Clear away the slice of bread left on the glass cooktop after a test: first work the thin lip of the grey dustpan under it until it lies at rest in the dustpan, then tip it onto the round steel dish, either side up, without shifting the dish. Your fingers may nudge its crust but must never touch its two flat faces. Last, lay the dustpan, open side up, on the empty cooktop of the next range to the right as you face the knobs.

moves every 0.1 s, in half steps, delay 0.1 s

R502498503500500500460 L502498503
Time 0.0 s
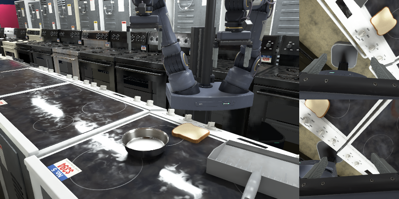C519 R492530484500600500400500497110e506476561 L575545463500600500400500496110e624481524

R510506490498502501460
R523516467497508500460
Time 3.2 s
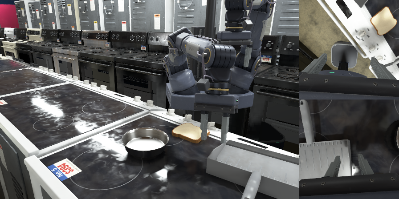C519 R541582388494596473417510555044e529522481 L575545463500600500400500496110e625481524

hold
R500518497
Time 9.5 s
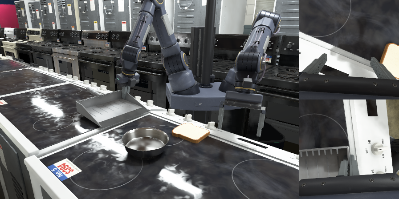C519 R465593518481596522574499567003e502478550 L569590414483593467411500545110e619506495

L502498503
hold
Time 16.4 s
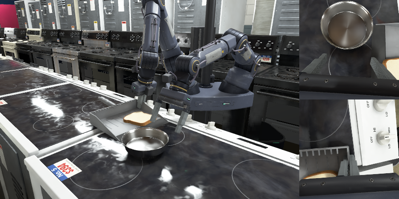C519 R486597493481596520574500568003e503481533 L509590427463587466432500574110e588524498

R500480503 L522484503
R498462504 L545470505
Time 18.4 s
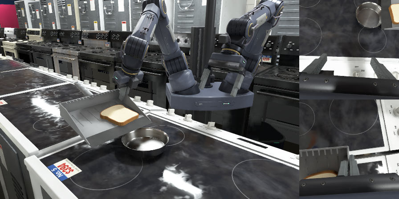C519 R469577464471590532574500567003e503490515 L553560430463587466432500574110e626491507

R509468493512500516500
R509468493514500517500
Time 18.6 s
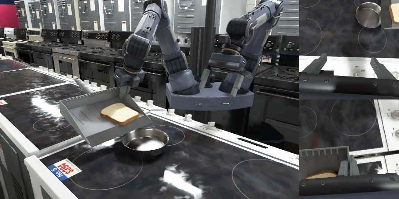C519 R469574464468587536574500567003e505490513 L553560430463587466432500574110e626491507

R509466493512500516500
R511468491513500513500
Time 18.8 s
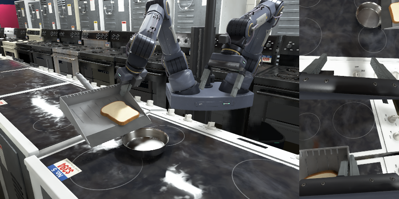C519 R470571463462583541574501567003e507491510 L553560430463587466432500574110e626491507

R511468491514500515500
R511470489515498516500
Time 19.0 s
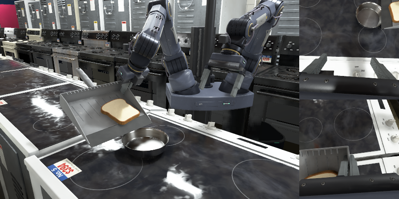C519 R471567461458578547574500567003e510493506 L553560430463587466432500574110e626491507

R511472489512498516500
R513474490511500514500
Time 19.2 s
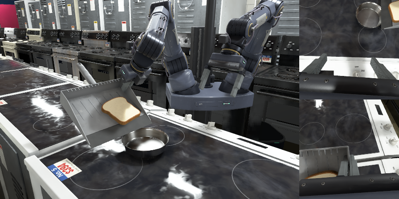C519 R472564460454573550574500568003e512495503 L553560430463587466432500574110e626491507

R509482495
R504490499501500504500
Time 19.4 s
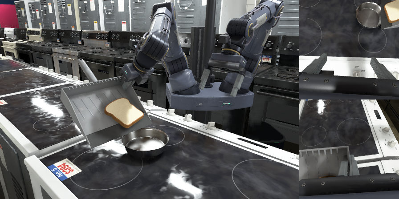C519 R473563459452570553574500567003e514496502 L553560430463587466432500574110e626491507

hold
hold
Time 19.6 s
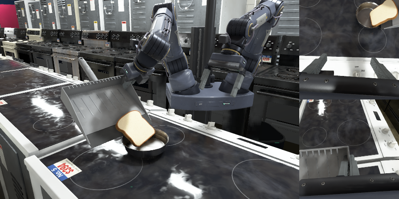C519 R473562459451569553574500567003e514496502 L553560430463587466432500574110e626491507

R501498502
hold
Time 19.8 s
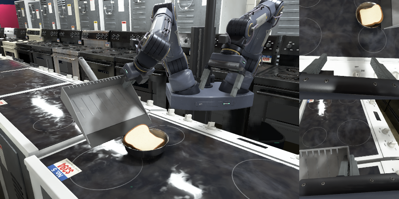C519 R473562459451569553574500567003e514496502 L553560430463587466432500574110e626491507

hold
R486500518496500498500
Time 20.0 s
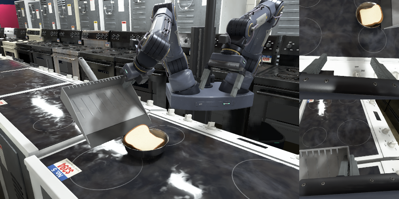C519 R473562459451569553574500567003e514496502 L553560430463587466432500574110e626491507

R470504539491500495500
R455508556489500493500
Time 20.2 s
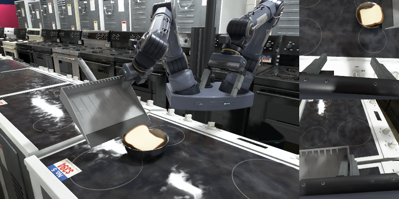C519 R471563461452571552574500567003e513495503 L553560430463587466432500574110e626491507

R451510564488500491500
R445516573485500491500
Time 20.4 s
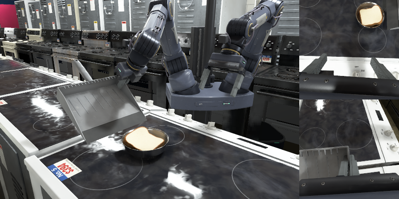C519 R465565469455575549574500568003e508490511 L553560430463587466432500574110e626491507

R445518579485500491500
R446522583485500491500
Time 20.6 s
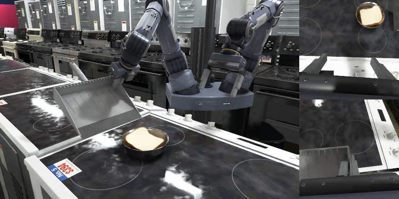C519 R460567475458578546574500568003e506488515 L553560430463587466432500574110e626491507

R445524589484502490500
R445526592484502490500
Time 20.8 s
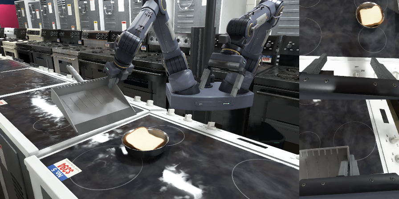C519 R452570486462583541574500568003e502484526 L553560430463587466432500574110e626491507

R446526590484500490500
R447528588484500490500
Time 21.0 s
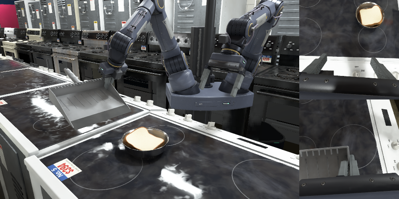C519 R448573493465586538574500568003e501483529 L553560430463587466432500574110e626491507

R448528586484500490500
R446528590486502488500
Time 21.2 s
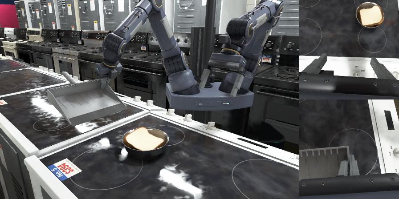C519 R441577504470590532574500568003e499481538 L553560430463587466432500574110e626492507

R446530590484500490500
R448532589484500490500
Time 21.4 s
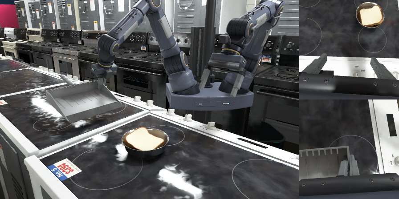C519 R436580512474592529574500568003e498481539 L553560430463587466432500574110e626492507

R455534579484500490500
R466548557488502491500
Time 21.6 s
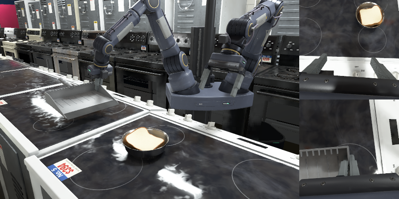C519 R431583521478594524573500568003e497481542 L553560430463587466432500574110e626492507

R482558529491502495500
R496558511493500498500
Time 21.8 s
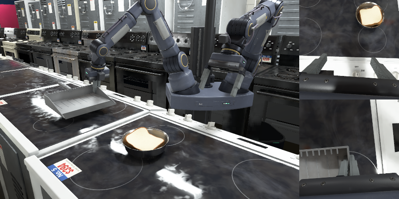C519 R427589526481596521574500567003e494483541 L553560430463587466432500574110e626492507

R501546504494500499500
R502526503
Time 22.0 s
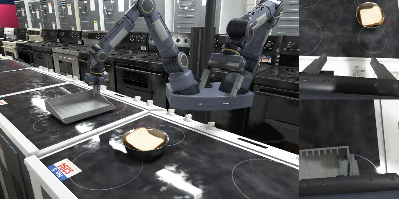C519 R427596526482596520574500567003e491485538 L553560430463587466432500574110e626492507

R503506500
hold
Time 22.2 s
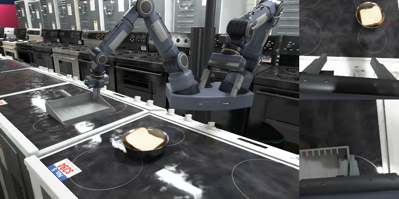C519 R427598526482596519574500567003e490486537 L553560430463587466432500574110e626492507

hold
R503500500499500498540
R503500500499500498540
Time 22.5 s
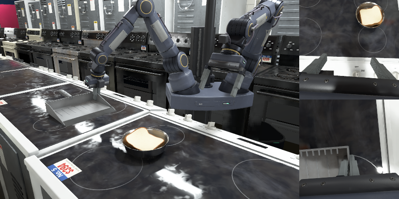C519 R427598526482596519574500567003e490487537 L553560430463587466432500574110e626492507

R501500502499500498540
R501500502500500500540
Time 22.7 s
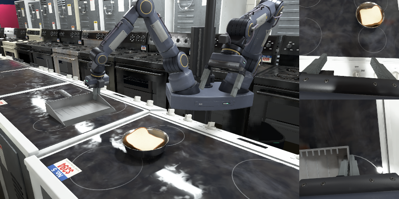C519 R427598526482596519574500567003e490487537 L553560430463587466432500574110e626492507

R501498502500500500540
R504498502499500498528
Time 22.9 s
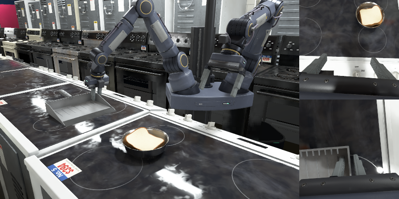C519 R427598526482596520574500567035e490487537 L553560430463587466432500574110e626492507

hold
hold
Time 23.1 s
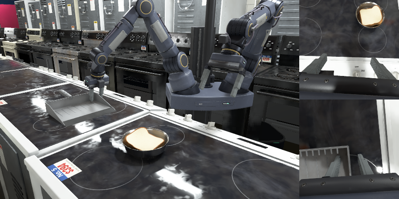C519 R427598526483597519574500567043e490487537 L553560430463587466432500574110e626492507

hold
hold
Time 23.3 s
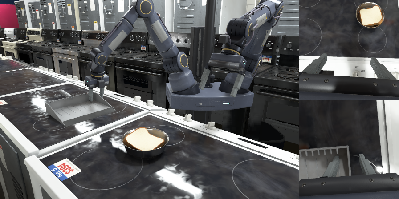C519 R427598526483597519574500567049e490487537 L553560430463587466432500574110e626492507

R501492502
R506472498
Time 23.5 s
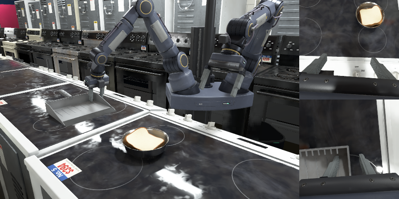C519 R427598526483597519574500567049e490487537 L553560430463587466432500574110e626492507

R511448491
R516428488
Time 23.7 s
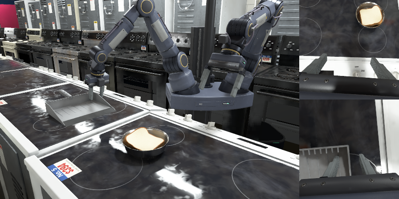C519 R428594526483597519574500567049e491486538 L553560430463587466432500574110e626492507

R520416487
R532414493
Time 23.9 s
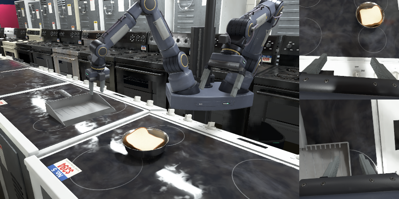C519 R429586524483597519574500567049e494483541 L553560430463587466432500574110e626492507

R549418497
R566426507
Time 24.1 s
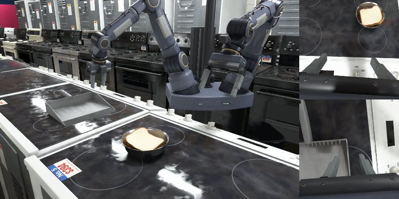C519 R434576523483597519574500567049e500479550 L553560430463587466432500574110e626492507

R574436513
R566450517500500500500
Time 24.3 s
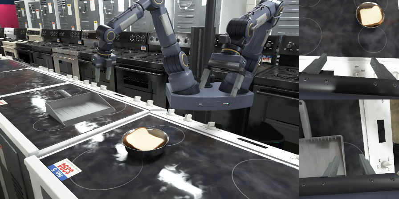C519 R442569524483597519574500567049e505476559 L553560430463587466432500574110e626492507

R553462512
R531480507
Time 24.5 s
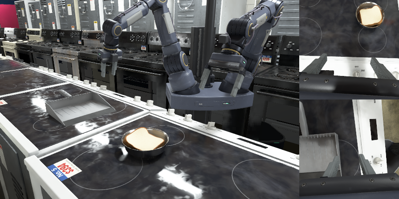C519 R447565525482597519574500567049e507476563 L553560430463587466432500574110e626492507

hold
R502498503
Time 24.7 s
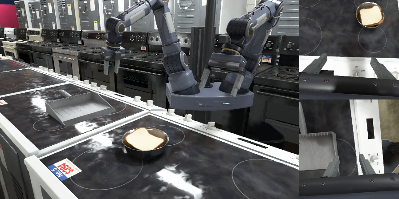C519 R449564526483597519574500567049e509476567 L553560430463587466432500574110e625492507

hold
hold
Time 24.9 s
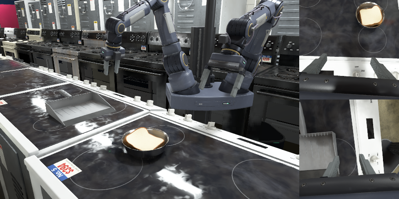C519 R449564526483597519574500567049e509476567 L553560430463587466432500574110e625492507

hold
hold
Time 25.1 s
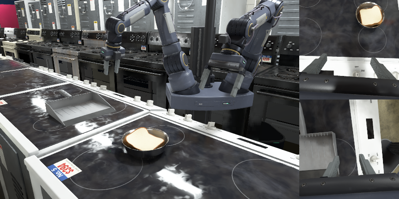C519 R449564526483597519574500567049e509476567 L553560430463587466432500574110e625492507

hold
hold
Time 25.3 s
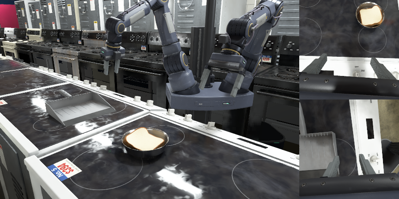C519 R449564526483597519574500567049e509476567 L553560430463587466432500574110e625492507

hold
hold
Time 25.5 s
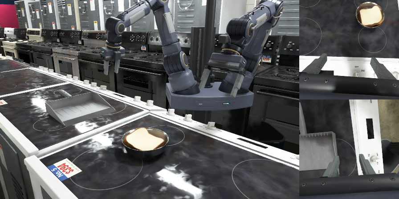C519 R449564526483597519574500567049e509476567 L553560430463587466432500574110e625492507

hold
hold
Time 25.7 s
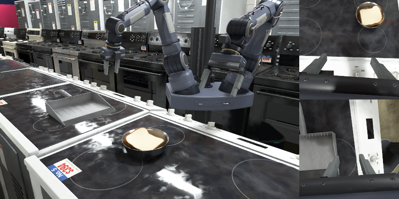C519 R449564526483597519574500567049e509476567 L553560430463587466432500574110e625492507

done
